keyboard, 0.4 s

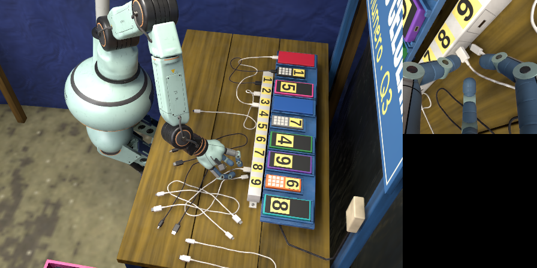R 89 1170 789, 68 73 4, -73 68 -4, 28, tips 0 -22 146, 20 11 147, -20 11 146. Base. Camera 1232, -1 78 62, 100 1 0

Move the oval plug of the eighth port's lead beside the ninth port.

> a3 f12 s12 q6 j3
